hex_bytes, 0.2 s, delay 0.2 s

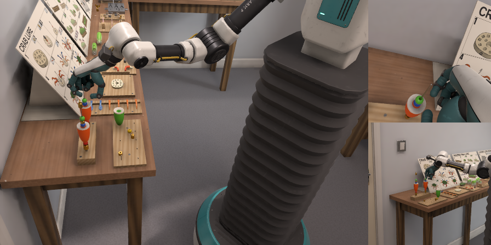R -243 559 778, -3 97 -25, -99 0 15, 12, tips 17 28 106, 17 67 107, 6 44 74, -10 40 66, -22 39 59. Base. Camera 691, 6 62 78, 100 -10 0

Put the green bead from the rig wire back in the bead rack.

81B7F9823800800800DE1800800800800800800800800800800800800800800800800800800
